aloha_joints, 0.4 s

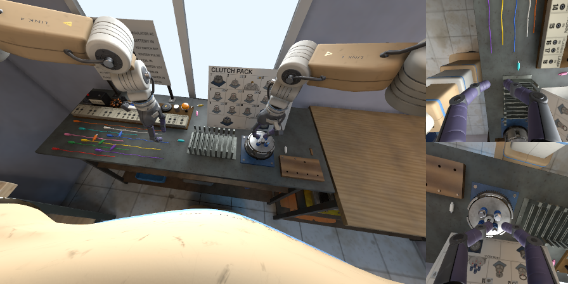R joints 98 6 -115 72 -69 14 56, 450 -142 947, 0 0 -100, -18 98 0, 14, tips 0 -15 146, 0 16 146. L joints 109 33 -115 110 -71 9 -15, 373 249 992, 0 0 -100, 100 0 0, 23, tips 0 20 146, 0 -20 147. Torso joints 575. Base. Head 8 57. Camera 87 10 1431, 53 8 -84, 14 -99 0
[1.895, 0.576, -2.008, 1.914, -1.234, 0.161, -0.260, 0.19, 0.000, 0.020, 0.146, 0.000, -0.020, 0.147, 1.707, 0.113, -2.007, 1.253, -1.201, 0.243, 0.983, 0.11, 0.000, -0.015, 0.146, 0.000, 0.016, 0.146, 0.575, 0.000, 0.000, 0.000, 0.141, 1.001]

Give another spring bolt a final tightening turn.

[1.895, 0.575, -2.008, 1.914, -1.234, 0.160, -0.260, 0.19, 0.000, 0.020, 0.146, 0.000, -0.020, 0.147, 1.678, 0.117, -2.017, 1.269, -1.178, 0.216, 0.957, 0.12, 0.000, -0.016, 0.146, 0.000, 0.016, 0.146, 0.575, 0.000, 0.000, 0.000, 0.142, 1.001]
